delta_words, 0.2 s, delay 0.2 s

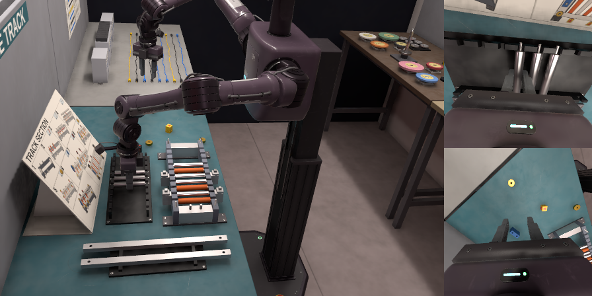R -244 679 1594, 0 100 0, 94 0 -35, 40. L -235 867 1110, 0 100 0, -16 0 99, 17. Base. Camera 898, 4 53 84, 100 -8 0

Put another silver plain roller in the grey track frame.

R right 0 tipaway 0 L left 1 up 28 close 17 B500500500
